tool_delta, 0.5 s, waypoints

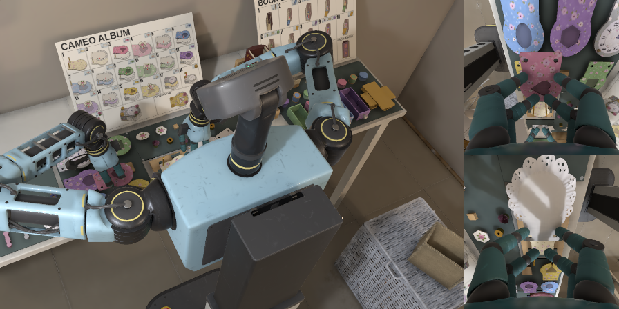R 15 1130 835, -11 99 -6, 47 0 -88, 37, tips 19 -25 131, 19 28 132, -19 12 127, -19 -12 127. L -193 1112 728, 19 98 10, -46 0 89, 37, tips 19 26 131, 19 -28 131, -19 -11 127, -19 11 127. Base. Camera 1204, 10 80 59, 99 -12 0

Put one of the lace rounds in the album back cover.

R446501498500497500485t500511497i500482495m500500500r500500500 L503496496501500500485t500490498i500518495m500501499r500499499 B500500500
